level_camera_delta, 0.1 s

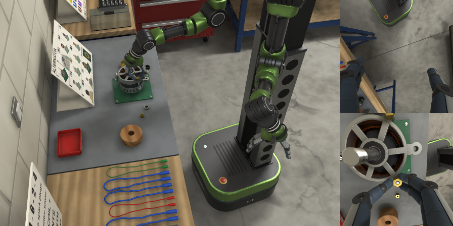R -198 1302 1354, 5 100 1, 99 -5 15, 10, tips 0 -14 145, 12 13 147, -12 13 147. L 340 1183 814, 0 100 0, 96 0 -28, 126, tips 0 75 145, 12 -74 147, -12 -74 147. Base. Camera 1439, -2 76 65, 100 3 0

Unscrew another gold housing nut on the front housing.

R501501502500555500508t500495500i500505500m500504499 L500500500 B500500500
